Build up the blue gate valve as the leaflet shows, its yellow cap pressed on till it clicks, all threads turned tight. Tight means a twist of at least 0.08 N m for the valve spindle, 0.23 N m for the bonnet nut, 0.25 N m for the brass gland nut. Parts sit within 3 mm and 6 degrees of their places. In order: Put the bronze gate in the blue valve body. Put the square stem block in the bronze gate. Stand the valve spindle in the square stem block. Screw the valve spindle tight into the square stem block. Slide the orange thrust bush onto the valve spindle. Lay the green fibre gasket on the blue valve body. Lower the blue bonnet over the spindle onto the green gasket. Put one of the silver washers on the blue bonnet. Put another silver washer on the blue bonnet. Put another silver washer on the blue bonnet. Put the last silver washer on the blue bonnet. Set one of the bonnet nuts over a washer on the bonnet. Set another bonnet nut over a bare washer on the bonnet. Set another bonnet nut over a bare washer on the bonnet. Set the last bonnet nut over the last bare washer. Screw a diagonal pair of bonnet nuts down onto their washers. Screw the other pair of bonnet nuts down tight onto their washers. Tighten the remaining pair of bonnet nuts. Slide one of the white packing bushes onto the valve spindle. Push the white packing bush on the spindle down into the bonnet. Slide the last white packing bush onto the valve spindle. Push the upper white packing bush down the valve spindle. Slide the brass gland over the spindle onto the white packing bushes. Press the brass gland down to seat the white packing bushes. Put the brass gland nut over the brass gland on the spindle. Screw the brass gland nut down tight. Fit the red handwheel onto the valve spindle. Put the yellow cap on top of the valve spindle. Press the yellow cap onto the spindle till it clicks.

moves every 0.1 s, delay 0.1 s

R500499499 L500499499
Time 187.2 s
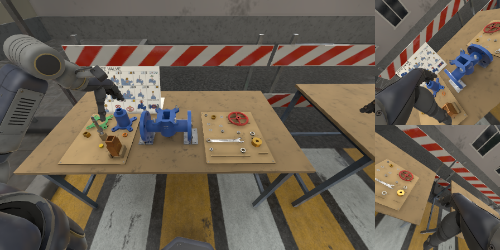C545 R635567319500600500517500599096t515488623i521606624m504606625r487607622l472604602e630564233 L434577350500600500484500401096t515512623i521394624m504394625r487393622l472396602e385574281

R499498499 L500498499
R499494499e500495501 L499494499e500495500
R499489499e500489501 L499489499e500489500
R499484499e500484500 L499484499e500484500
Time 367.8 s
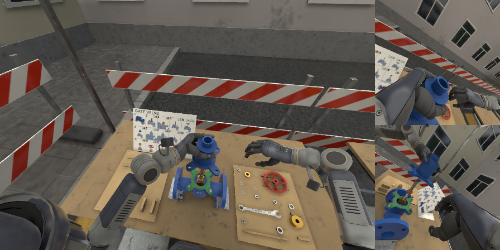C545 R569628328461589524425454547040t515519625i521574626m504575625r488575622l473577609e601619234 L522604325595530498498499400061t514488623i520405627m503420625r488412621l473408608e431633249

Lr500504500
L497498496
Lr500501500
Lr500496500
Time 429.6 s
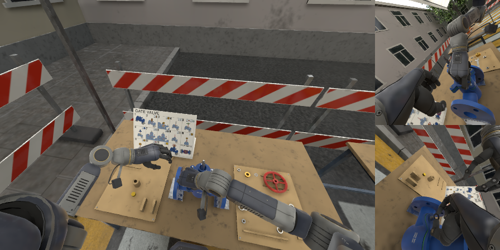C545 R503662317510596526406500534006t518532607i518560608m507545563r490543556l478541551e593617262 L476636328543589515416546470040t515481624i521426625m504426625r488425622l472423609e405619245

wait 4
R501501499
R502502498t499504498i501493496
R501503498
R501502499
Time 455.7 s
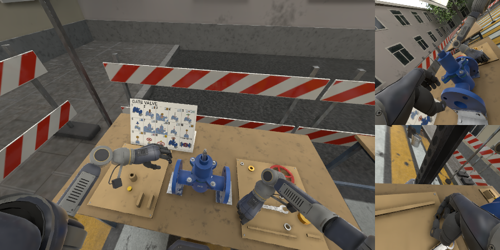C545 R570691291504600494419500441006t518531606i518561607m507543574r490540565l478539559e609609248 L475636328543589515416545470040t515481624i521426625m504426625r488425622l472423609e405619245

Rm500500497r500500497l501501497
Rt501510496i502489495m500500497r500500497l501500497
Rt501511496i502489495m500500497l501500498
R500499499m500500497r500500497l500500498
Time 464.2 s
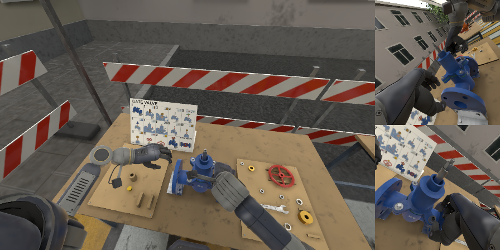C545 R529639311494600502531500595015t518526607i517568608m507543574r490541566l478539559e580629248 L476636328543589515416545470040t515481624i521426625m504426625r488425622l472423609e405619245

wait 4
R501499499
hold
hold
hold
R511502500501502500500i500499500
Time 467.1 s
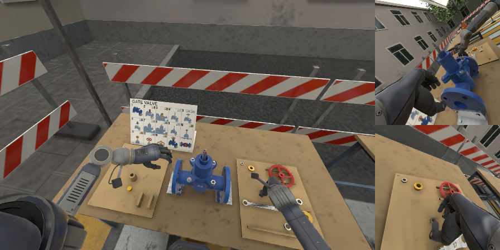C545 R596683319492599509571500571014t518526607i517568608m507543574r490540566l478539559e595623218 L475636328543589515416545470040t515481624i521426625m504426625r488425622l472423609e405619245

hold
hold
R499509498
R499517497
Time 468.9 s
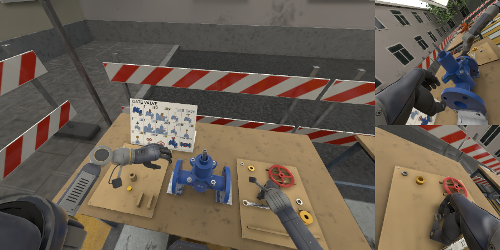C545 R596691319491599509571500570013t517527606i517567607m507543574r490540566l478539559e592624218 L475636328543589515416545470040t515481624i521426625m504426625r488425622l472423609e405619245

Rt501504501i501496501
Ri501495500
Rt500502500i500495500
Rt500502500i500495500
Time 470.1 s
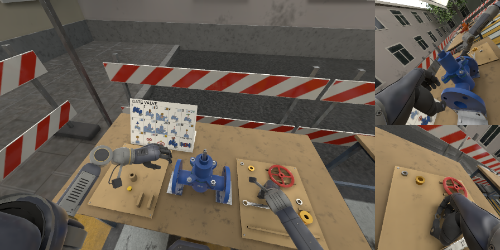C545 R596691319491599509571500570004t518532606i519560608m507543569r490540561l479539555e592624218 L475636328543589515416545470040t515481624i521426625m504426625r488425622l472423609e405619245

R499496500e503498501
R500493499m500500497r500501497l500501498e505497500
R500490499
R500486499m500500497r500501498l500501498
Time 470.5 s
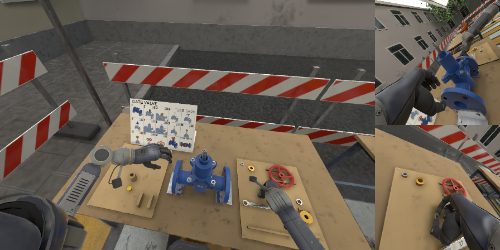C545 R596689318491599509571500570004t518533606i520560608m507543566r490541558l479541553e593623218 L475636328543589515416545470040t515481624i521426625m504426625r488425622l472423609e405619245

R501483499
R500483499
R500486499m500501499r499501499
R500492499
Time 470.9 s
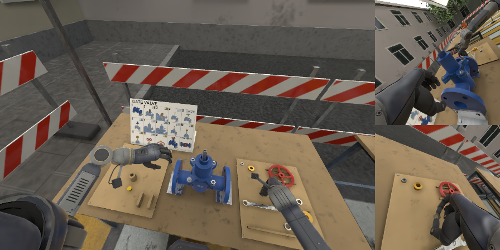C545 R596682319491599509571500570004t518533606i520560608m507543564r490541557l478541551e595622217 L475636328543589515416545470040t515481624i521426625m504426625r488425622l472423609e405619245

hold
Rm500501499r500502499
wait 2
R492493502500496500500
R483485504500492500500
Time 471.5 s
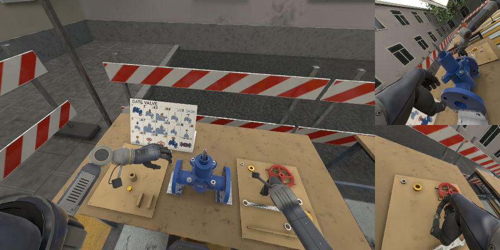C545 R596680319491599509571500571005t518533606i520560608m507545562r490543556l478541551e595622217 L475636328543589515416545470040t515481624i521426625m504426625r488425622l472423609e405619245

R474478506500487500500
R467473508500483500500
R463469510500481500500e518489516
R461468510500480500500e518488521
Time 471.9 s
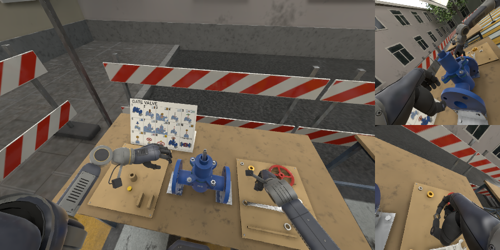C545 R583670322490599507554500584005t518533606i520560608m507545562r490543556l478541551e600620220 L475636328543589515416545470040t515481624i521426625m504426625r488425622l472423609e405619245

R461468510500480500500e516489524
R461468510500480501500e514489528
R461468510500480501500e513487531
R461467510501480500500e511486535
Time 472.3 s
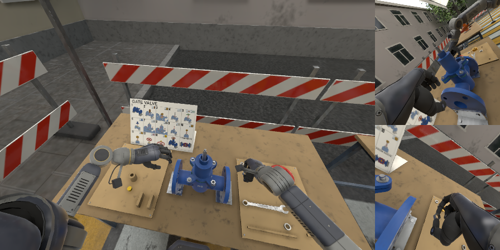C545 R565656327488599503525500597005t518533606i520560608m507545562r490543556l478541551e607615231 L475636328543589515416545470040t515481624i521426625m504426625r488425622l472423609e405619245

R461467510501480500500e509484538
R461468510500480500500
R462468510500480500500
R462471510500480501500
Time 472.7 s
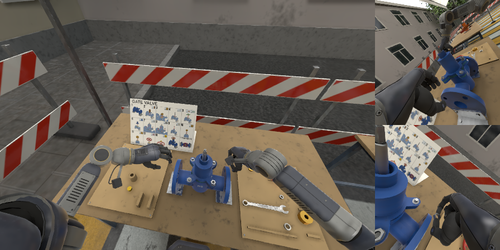C545 R548641331489599499494500600005t518533606i520560608m507545562r490543556l478541551e611607248 L475636328543589515416545470040t515481624i521426625m504426625r488425622l472423609e405619245

R463485509500481501500e495484535
R466501508501483501500e492491526
R480515505501489501500
R493522501
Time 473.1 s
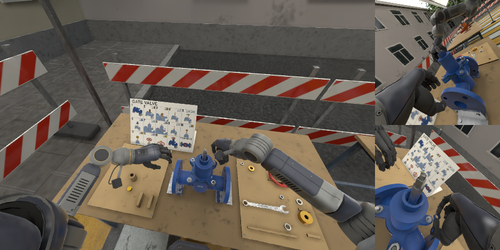C545 R533637335488599496467500594005t518533606i520560608m507545562r490543556l478541551e609601264 L475636328543589515416545470040t515481624i521426625m504426625r488425622l472423609e405619245

R500517499
R501508499
R501502499
hold
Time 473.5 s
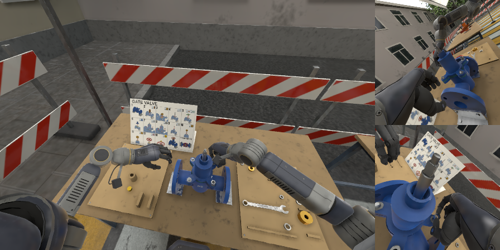C545 R532644336488599496466500594005t518533606i520560608m507545562r490543556l478541551e607604263 L475636328543589515416545470040t515481624i521426625m504426625r488425622l472423609e405619245

hold
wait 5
Rt502510495i501488492
hold
hold
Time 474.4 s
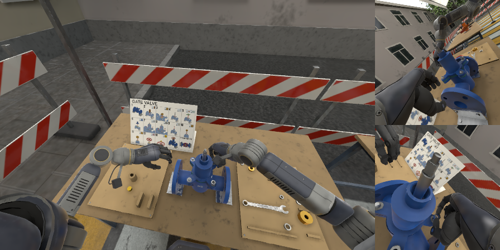C545 R532644336488599496466499594005t519533606i520560608m507545562r490543556l478541551e607604262 L475636328543589515416545470040t515481624i521426625m504426625r488425622l472423609e405619245

R501501499
R501503499
R500503499
R500502499
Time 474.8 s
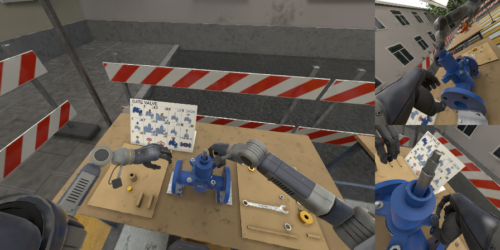C545 R532644336488599496466499594005t520532606i521560608m507545562r490543556l478541551e607604262 L475636328543589515416545470040t515481624i521426625m504426625r488425622l472423609e405619245

R500502499
R500502499
R500502499
R501502499
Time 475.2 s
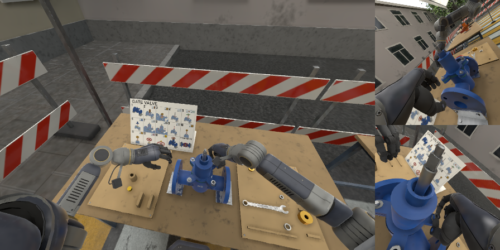C545 R532646336488599496466499594005t520532606i521560608m507545562r490543556l478541551e607605262 L475636328543589515416545470040t515481624i521426625m504426625r488425622l472423609e405619245

hold
R501502499
hold
hold
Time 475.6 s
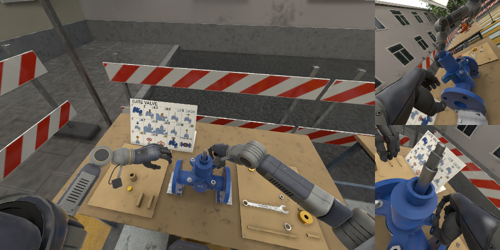C545 R532646336488599496466499594005t520532606i521560608m507545562r490543556l478541551e607605262 L476636328543589515416546470040t515481624i521426625m504426625r488425622l472423609e405619245

hold
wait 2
R500498499
R500495499
R500494499
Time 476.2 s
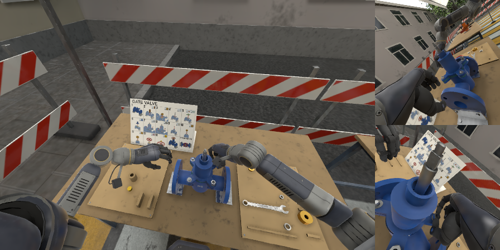C545 R532646336488599496466500594005t520532606i521560608m507545562r490543556l478541551e607605262 L476636328543589515416545470040t515481624i521426625m504426625r488425622l472423609e405619245

hold
hold
hold
R500499499
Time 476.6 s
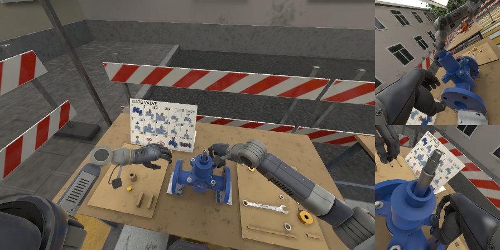C545 R532644336488599496466499594005t520532606i521560608m507545562r490543556l478541551e607605262 L475636328543589515416545470040t515481624i521426625m504426625r488425622l472423609e405619245

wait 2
R501500499
hold
R501501499
R500502499
R500503499
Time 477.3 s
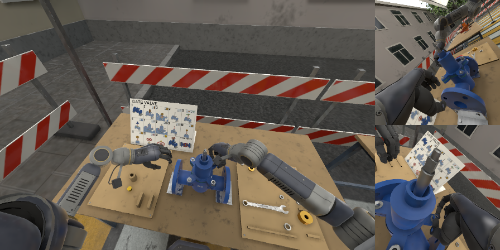C545 R532644336488599496466499594005t520532606i521560608m507545562r490543556l478541551e607605262 L475636328543589515416545470040t515481624i521426625m504426625r488425622l472423609e405619245

R500502499
R500502499
hold
R501501499
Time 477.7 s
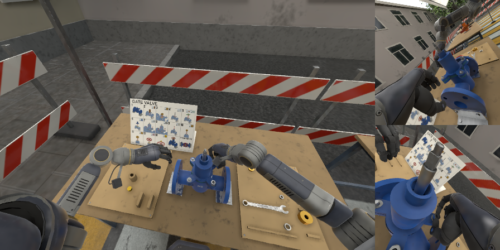C545 R532646336488599496466499594005t520532606i521560608m507545562r490543556l478541551e607605261 L475636328543589515416545470040t515481624i521426625m504426625r488425622l472423609e405619245

hold
hold
hold
hold
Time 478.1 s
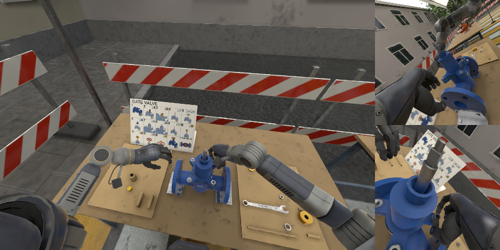C545 R533646336488599496466499594005t520532606i521560608m507545562r490543556l478541551e607605261 L475636328543589515416545470040t515481624i521426625m504426625r488425622l472423609e405619245

Rt502510496
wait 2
Rt501505498i499493497
Rt499500500i500499500
Rt500498500i501502500
Rt500497500i501503500
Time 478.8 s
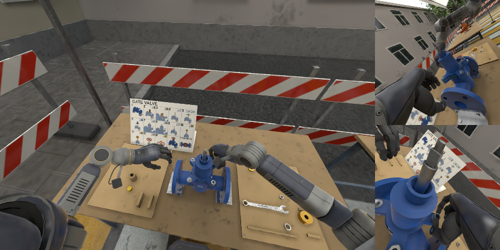C545 R533646336488599496466499594005t520532607i520560608m507545562r490543556l478541551e607605261 L475636328543589515416545470040t515481624i521426625m504426625r488425622l472423609e405619245

Rt500496501i500504500
Rt499494501i499506500m500499503r500499502l500499501
Rt498496500i498505500m500499506r500496504l501497503
Rt498498499i498503500m500500507r500499505l500498505
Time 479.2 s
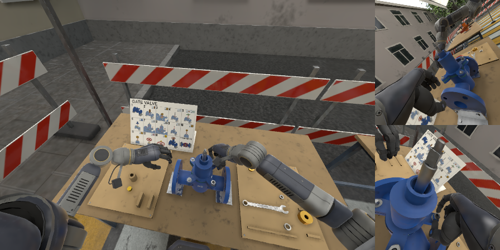C545 R533646336488599496466499594012t520527608i521565608m507545563r490543556l478541551e607605261 L475636328543589515416545470040t515481624i521426625m504426625r488425622l472423609e405619245

Ri498501500m500500506r500499503l500499503
Ri498501499m500500505r500501504l500500502
R500496499m500499504l501500502
R500490499i499500500r500501503
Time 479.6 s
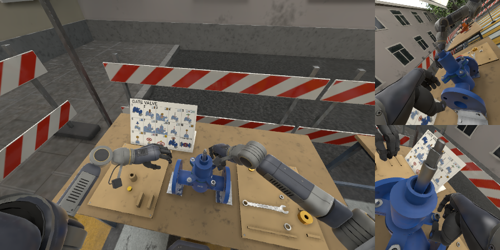C545 R533646336488599496466499594016t518525607i518568608m507544571r490541561l478539555e607605261 L475636328543589515416545470040t515481624i521426625m504426625r488425622l472423609e405619245

R500485499m500500502r500500502l501500502e503492506
R499484499l500500502e504491507
R500487499r500499501
R500492499r500499501l500500502
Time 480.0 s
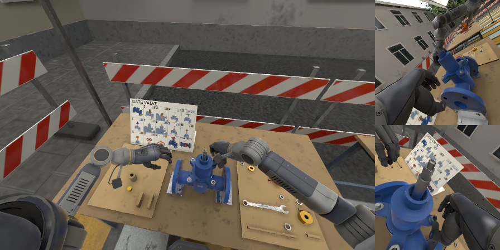C545 R532641336488599496466499594015t518525607i517568608m507544574r490541565l479539558e608603263 L475636328543589515416545470040t515481624i521426625m504426625r488425622l472423609e405619245

hold
Rr500499501
hold
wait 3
R510499503501505498500t500501500
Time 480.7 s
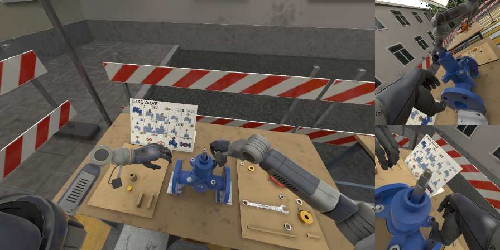C545 R532639336488599496466499594015t518525607i517568608m507544574r490540566l479539560e608602264 L475636328543589515416545470040t515481624i521426625m504426625r488425622l472423609e405619245

R520500507502510495500
R529501512502515493500
R537503515502519491500
R541508517501521490500e500496504
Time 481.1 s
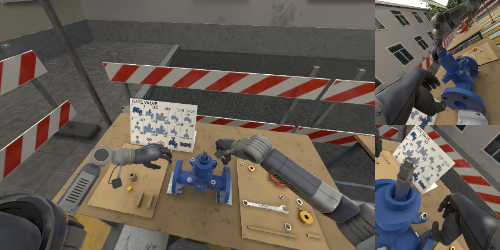C545 R541639339494600499479499598015t518526607i517568608m507544574r490540566l479539560e608602263 L475636328543589515416545470040t515481624i521426625m504426625r488425622l472423609e405619245

R542514518500521490500
R540520518500520490500
R538525517499519490500
R535530516498518491500e490503512
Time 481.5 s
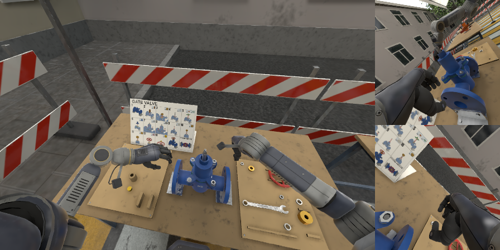C545 R560645348509600499511500599015t518526607i517568608m507544574r490540566l479539560e607602265 L475636328543589515416545470040t515481624i521426625m504426625r488425622l472423609e405619245

R532534514498517492500e488503513
R530536513498515492500e485505513
R527538512498514493500e483506514
R522541510498511495500e482507513
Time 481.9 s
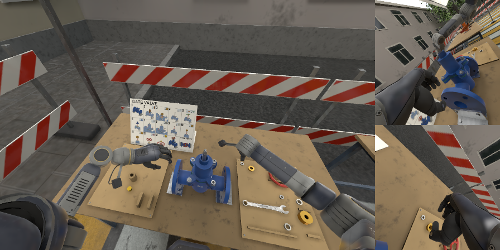C545 R575660354521597492537500593015t518526607i517568608m507544574r490540566l479539560e602604270 L475636328543589515416545470040t515481624i521426625m504426625r488425622l472423609e405619245

R516541507499508496500e481507511
R509535503500505497500
R504526501500502499500
R501516500
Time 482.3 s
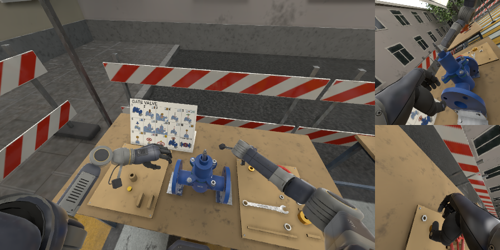C545 R583678357525596486549500587015t518526607i517568608m507544574r490540566l479539560e594607274 L475636328543589515416545470040t515481624i521426625m504426625r488425622l472423609e405619245

R500507499
hold
R500500499
hold
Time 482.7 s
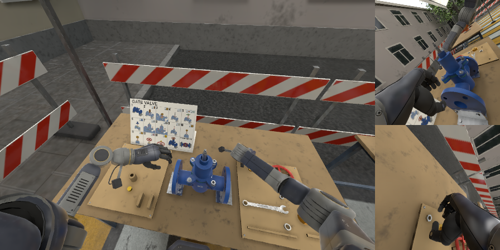C545 R583682358525596486549500587015t518526607i517568608m507544574r490540566l479539560e592608275 L475636328543589515416545470040t515481624i521426625m504426625r488425622l472423609e405619245

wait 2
R499501499500513500500
R499502498500527500500
R498502498500531500500
R499503498500529500500
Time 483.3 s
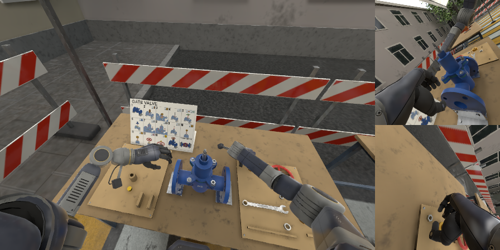C545 R583683358522596481566500575015t518526607i517568608m507544574r490540566l479539560e586608279 L475636328543589515416545470040t515481624i521426625m504426625r488425622l472423609e405619245

R499508498500518500500
R500512498500506500500
R501512499
R501510499
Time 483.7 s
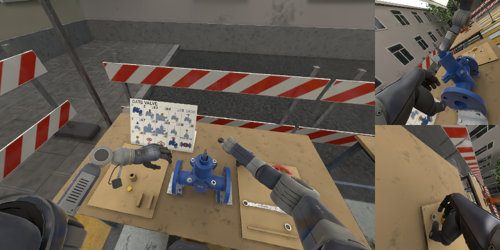C545 R582687357515596476584500554015t518526607i517568608m507544574r490540566l479539560e576607285 L476636328543589515416545470040t515481624i521426625m504426625r488425622l472423609e405619245

R500507498
R499504499
R500502499
R500501499500500500500
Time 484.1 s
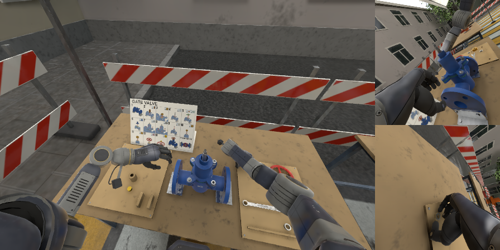C545 R582690357516596476584500554014t518526607i517568608m507544574r490540566l479539560e574607286 L475636328543589515416545470040t515481624i521426625m504426625r488425622l472423609e405619245

hold
hold
hold
Rt500505500i500496501
hold
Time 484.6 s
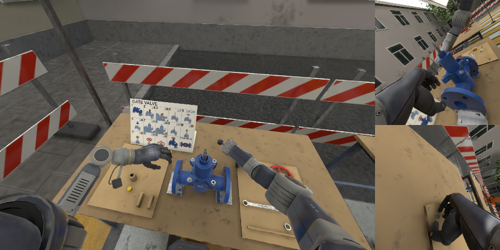C545 R582690357516596476584500554014t518526607i517567607m507544574r490540566l479539560e573607286 L476636328543589515416546470040t515481624i521426625m504426625r488425622l472423609e405619245

Ri501495501
Ri501495500
Rt500501500i501495500
Rt500502500i500495500
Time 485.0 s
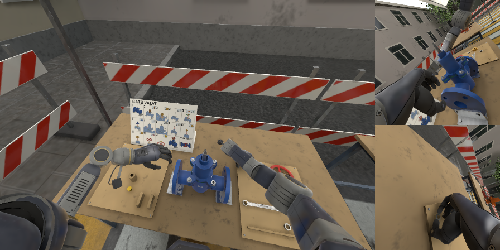C545 R582690357516596476584500554007t518531607i518562607m507544574r490540566l479539560e573607286 L475636328543589515416545470040t515481624i521426625m504426625r488425622l472423609e405619245

Rt500500499i500499500
Rt501504497i501496497m500500498r500501498l500501498
Rt501509495i502492495m500500497r500500497l501500497
Rt501510495i502491495m500500497r500500497l501500497
Rt501511496i502489496m500500497r500500497l501501497
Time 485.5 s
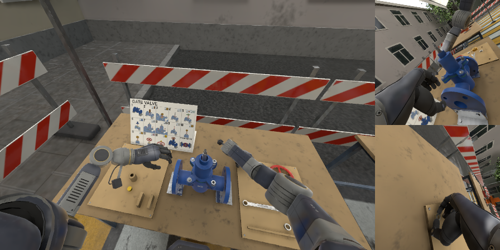C545 R582690357516596476584500554005t518532606i519560607m507544573r490540564l479539558e573607286 L475636328543589515416545470040t515481624i521426625m504426625r488425622l472423609e405619245

Rm500500497r500500497l501500497
R500499499i501489495m500500497r500500497l500500498
R500498499t500511495m500500497r500500497l500500498
R500495498t500509495i501491495m500500497l500500498
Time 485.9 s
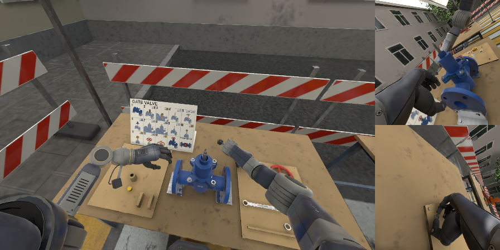C545 R582690357516596476584500554005t518532606i519560608m507544569r490540561l479539555e573607286 L476636328543589515416546470040t515481624i521426625m504426625r488425622l472423609e405619245

R501491498t500505497i501494497m500500497r500501497l500501498e507496501
R501487499t500504498i501495498m500500497l500501498e509495501
R500484499m500500497
R501483499m500501498r499501499l500501499
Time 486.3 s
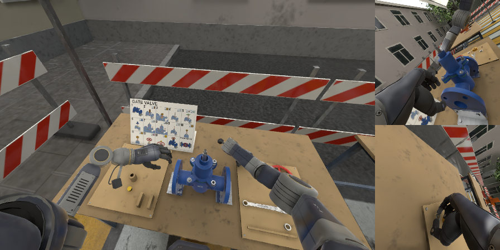C545 R582687357516596476584500554005t518532607i518560608m507544565r490541557l479540552e577606286 L475636328543589515416546470040t515481624i521426625m504426625r488425622l472423609e405619245

R501484499l500501499
R500488499
Rr500502499
hold
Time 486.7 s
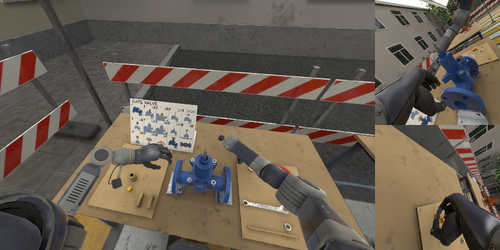C545 R582680357516596476584500554005t518532607i518560608m507545563r490542557l478542551e580605285 L475636328543589515416545470040t515481624i521426625m504426625r488425622l472423609e405619245

hold
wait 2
R501497499 L500497499
R501491499e499490502 L500491499e500492502
R500483499e498481502 L501483499e500483501
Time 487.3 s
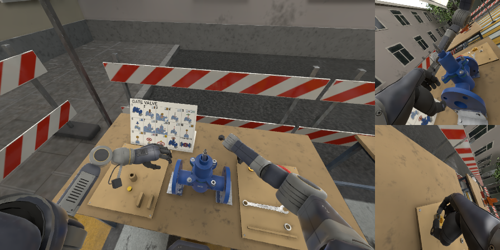C545 R582680357516596476584500554005t518532607i518560608m507545563r490543556l478542551e580605285 L475636328543589515416545470040t515481624i521426625m504426625r488425622l472423609e405619245

R500476499e499478501 L501477498e500478502
R500473498e501478500 L500474498e498478503
R501475498e501479501 L500475499e499479503
R501479499e499479501 L500479499e500480502
